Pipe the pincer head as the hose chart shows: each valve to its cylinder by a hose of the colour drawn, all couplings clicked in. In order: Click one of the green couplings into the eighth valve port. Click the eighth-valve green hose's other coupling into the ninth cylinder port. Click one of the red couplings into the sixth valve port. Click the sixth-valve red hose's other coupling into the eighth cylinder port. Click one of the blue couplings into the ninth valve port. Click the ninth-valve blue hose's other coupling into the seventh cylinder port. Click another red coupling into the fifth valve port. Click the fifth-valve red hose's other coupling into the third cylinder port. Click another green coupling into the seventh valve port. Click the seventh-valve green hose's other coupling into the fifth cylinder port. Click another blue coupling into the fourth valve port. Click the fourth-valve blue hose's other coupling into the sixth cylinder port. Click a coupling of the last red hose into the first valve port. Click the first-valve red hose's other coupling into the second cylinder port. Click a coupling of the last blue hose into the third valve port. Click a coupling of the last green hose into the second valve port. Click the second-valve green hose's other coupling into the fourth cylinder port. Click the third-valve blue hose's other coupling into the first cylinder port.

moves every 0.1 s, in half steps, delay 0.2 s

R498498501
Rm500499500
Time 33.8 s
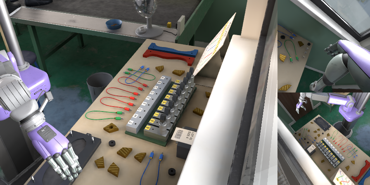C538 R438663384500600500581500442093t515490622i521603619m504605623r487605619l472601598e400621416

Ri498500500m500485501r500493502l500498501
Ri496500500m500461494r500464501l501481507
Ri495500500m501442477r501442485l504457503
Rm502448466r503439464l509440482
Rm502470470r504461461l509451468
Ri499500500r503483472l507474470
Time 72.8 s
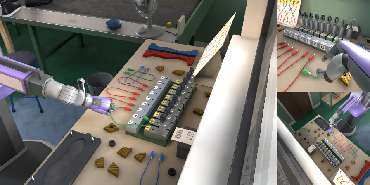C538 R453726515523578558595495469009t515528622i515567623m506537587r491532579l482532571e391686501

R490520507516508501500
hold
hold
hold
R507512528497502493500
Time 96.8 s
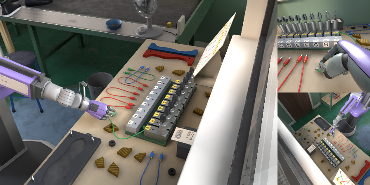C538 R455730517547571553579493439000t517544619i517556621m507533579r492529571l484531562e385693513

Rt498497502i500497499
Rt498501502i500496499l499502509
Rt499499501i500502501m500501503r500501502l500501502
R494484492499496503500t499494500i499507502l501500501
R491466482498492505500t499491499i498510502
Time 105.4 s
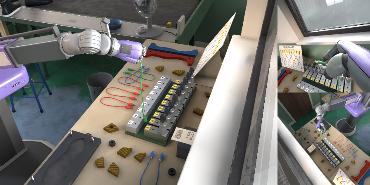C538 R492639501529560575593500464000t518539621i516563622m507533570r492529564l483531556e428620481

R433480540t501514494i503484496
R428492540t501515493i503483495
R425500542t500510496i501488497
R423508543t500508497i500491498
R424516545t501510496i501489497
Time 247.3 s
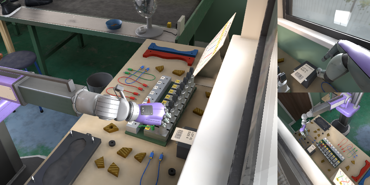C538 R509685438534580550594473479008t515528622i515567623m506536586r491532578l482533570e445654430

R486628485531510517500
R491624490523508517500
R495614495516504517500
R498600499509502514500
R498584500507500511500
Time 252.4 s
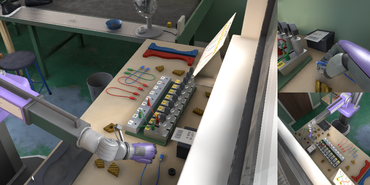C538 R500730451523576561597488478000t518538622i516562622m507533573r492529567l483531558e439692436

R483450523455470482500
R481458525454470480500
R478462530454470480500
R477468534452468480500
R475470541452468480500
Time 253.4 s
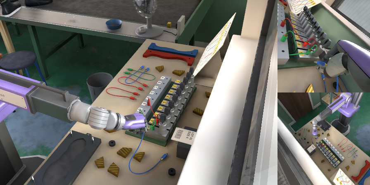C538 R490713466535594502581468549000t519538622i516562622m507533573r492529567l483531558e428674458

R469488563455468482500
R471492562454470480500
R471498560455470482500
R476506555457472483500
R480514548461474484500
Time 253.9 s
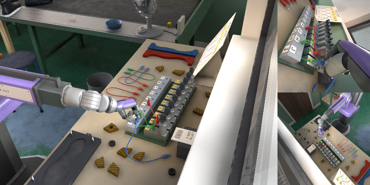C538 R484711480552583479562480576000t519538622i516562622m507533573r492529567l483531558e418672476

R488522538466478485500
R494530526473484490500
R500534516482490494500
R504536507493494496500
R504530501
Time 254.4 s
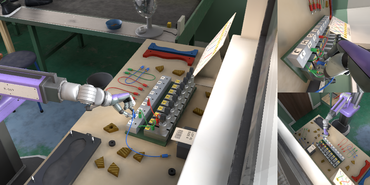C538 R482715489566568467545500589000t519538622i516562622m507533573r492529567l483531558e414678485

hold
hold
hold
hold
hold
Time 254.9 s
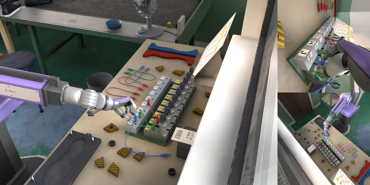C538 R482720490567566467543500590000t519538622i516562622m507533573r492529567l483531558e414681485

hold
hold
hold
hold
hold
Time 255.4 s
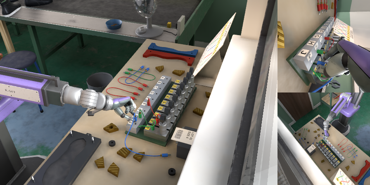C538 R482720490567567467543500590000t519538622i516562622m507533573r492529567l483531558e414681485

hold
hold
hold
R496504501510500489500
R494508501518500481500
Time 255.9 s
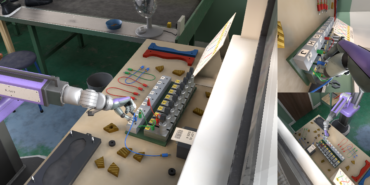C538 R482720490567567467543500590000t519538622i516563622m507533573r492529567l483531558e414681485

R494510499515500484500t500509497i501493499r500500498
R497506497t500508497i501494499r500500497
R500506498
R500504498
R500504500r500500498
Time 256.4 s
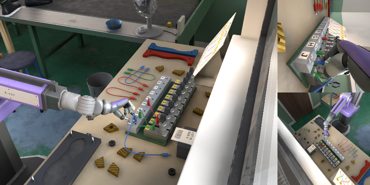C538 R482722490573563473543489590000t519538622i516563622m507533573r492529566l483531558e412687483

hold
Ri501493499
Rt502510496i501491498m500500499l501500500
Rt502512495i501490498m500500498r500500497
Rt502513494i501488497l501500499
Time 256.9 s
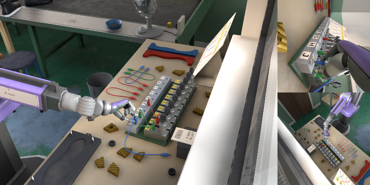C538 R482723490573563473543489590000t519539622i516563622m507533573r492529566l483531558e412687483

Rt502514494i502486497m500500498
R498498499t502515493i502485496
R498490499
R500488498491500506500
R501488498479500517500t500510496i501490498
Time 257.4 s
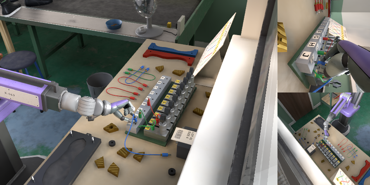C538 R482722490573563473543489590000t520539622i516562622m507533570r492529565l483531557e411687483

R501492498475500518500t498506498i501494499
R500494498484500512500i501493499m500500501l500500502
hold
Ri501494499m500500502
Rr499501500l501500502
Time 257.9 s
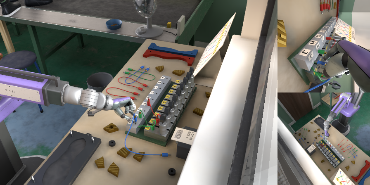C538 R482721490567566465543505590000t520539622i516563622m507533571r492529565l483531557e415681486

hold
R498500500494500499500
R498504500490500500500
R498504500490500500500
R498502500
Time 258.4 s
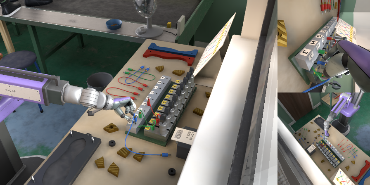C538 R482721490566565463543507590000t520539622i516563622m507533572r492529566l483531558e415681488

R498502500
R498502500
R500502498
R500502498
hold
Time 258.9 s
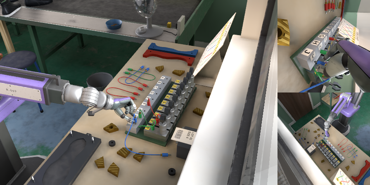C538 R482723490566564461543511590000t520539622i516563622m507533572r492529566l483531558e415682488

hold
hold
hold
R498500499
R498502499
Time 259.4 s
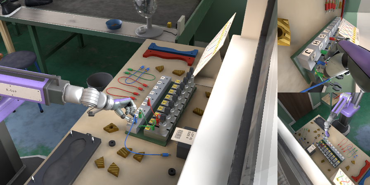C538 R482723490566564461543510590000t519539622i516563622m507533572r492529566l483531558e415682488

R498504499
R498506499
R498506499t501509496i501492498r500500498
R499508496t501511496i501491498m500500499l501500500
R499508496t502512495i501488497r500500497
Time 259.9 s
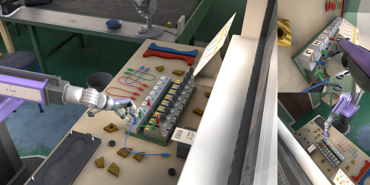C538 R482724490566564461543510590000t519539622i516563622m507533572r492529566l483531558e415683488

R499508496t503513495i502486497m500500498l500500499
Rt503514494i502484496
Rt504514494
Rt502515494l501500500
Ri502486497
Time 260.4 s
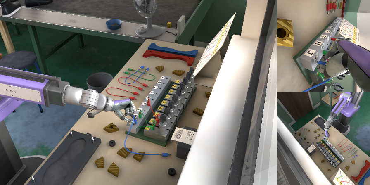C538 R482725490566564461543510590000t519539622i516562622m507533571r492529564l482531557e415684488

hold
Rt503515493i502484496
R500500498t503517492i503483495
Rt503515493i502485496r500500499
R500498498t501507498i501493499
R500498498502502501500t499500500i499500500r499500500l499500500
R500496498505502505500t499499500i500501500r499500500l499500500
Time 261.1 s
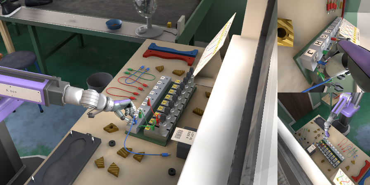C538 R482725490566564461543510590000t520539622i516563622m507533570r492529564l483531556e415684488

R500492498509502510500t500499500r500500501l501500500
R503486497517506519500i500501500r501500500l501500500
R505480495525510529500t500498500i500501500
R507476494530512534500t499497499i499503500
R505476495530510534500t495496500m500501509r499501508l500500507
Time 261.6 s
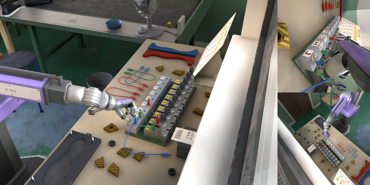C538 R483723490556576466546506589000t520537622i516565622m507533571r493529564l482531556e420679486

R503480495525508527500t495498500i500499500m499503516r499502514l500501515
R503486495517506519500t497500500i500499500r499502512
R501494498509504510500t499504500i500498500l500502508
R500496498i500498500
Rt500504500
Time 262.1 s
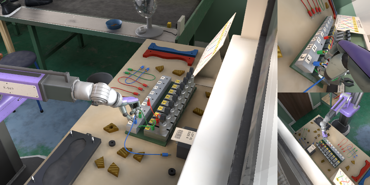C538 R483720489536591478551500586000t515536622i515565623m506536586r492531578l482532570e429672480

Rt500504500i501496499
Ri501495499
Rt499504500i500498500
Ri499503501
Rt500504498
Rt501511495i501495499m500498496r500499496l501499497
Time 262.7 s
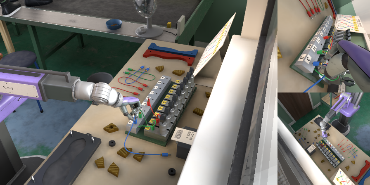C538 R483720489536591478551500586000t515539623i516562622m506536587r492531578l482532570e429672480

Rt502520491i503483495l501499496
Rt502519492i503483495m501498496r500499496l502499496
Rm501498496r500499496l502499496
Rr500499496l501500496
Rm500498496r500499496l501499496
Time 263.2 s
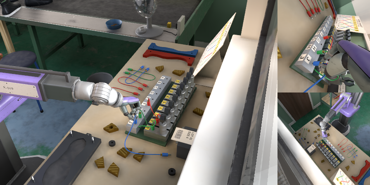C538 R483720489536591478551500586000t516543621i517561622m506536584r492530572l483531563e429672480

Rm500498496r500499496l501499496
Rm500498496r500499496l501500496
hold
R498500499m500498496r500499496
R498506499m500498496r500499496l500500498
R498512499
R497516497
R497520497m501499496r500500497
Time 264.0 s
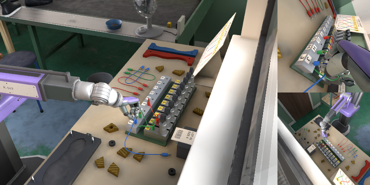C538 R483720489536591478551500586000t516543621i516561622m506536582r492528567l484530557e429673480

R499522496
R499524496
R501524494t503516493i502485496m500499496r500501498l500501501
R501520494t503514494i502487496
Rt502508498i501493499m500499496r499501499l500500502
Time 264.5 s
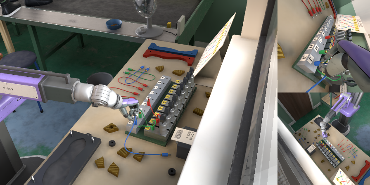C538 R483722489537590479551499586000t514544621i516562622m506536581r492528565l484530556e429675480

Rt502506498i501495499r499501502l500500505
Rm501498499r499501504l500500506
hold
R503518495
R503512497i501494499m500498500r500500501l501500503
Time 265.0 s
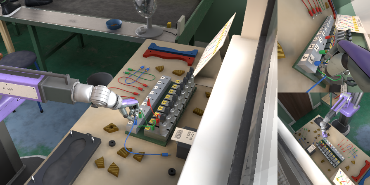C538 R482722489537590479551499586000t514544621i516563622m506536579r492529568l483531560e428675480

R504504499t502506498
R502500501t500503499i500498499m500499500l500500501
R502500500t500501500i500501500m500501500r500500499l500500499
R502498500t500501499
R500494498t500500499i500502500
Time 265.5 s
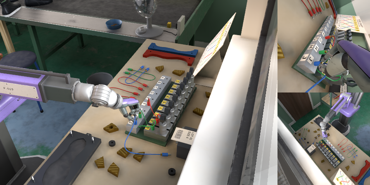C538 R483722489536591478551500586000t515542622i516563622m506536579r492530571l483531562e429674480

R498476500t499500499r500500499
R496452501t499499500i499503501
R494426501t499493500i499506501m500500501r500500501l500500501
R494408501t500487501m500500504r500501503l500501504
R496392499m500500505r500500504l500501505
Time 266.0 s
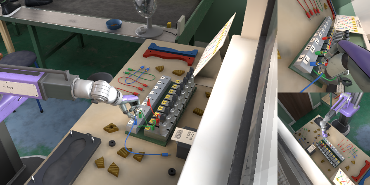C538 R483714489536591478551500586000t514540621i515567623m506536579r492530570l483531561e428667480

R497380497i500499500m500500505r500500504
R502374491502500500500m500500504r500501503
R507370488502502500500i500498500m500500502r500501503l500501502
R518372479512514499500m500500502l500501504
R526378469522528499500i500499500l500501504
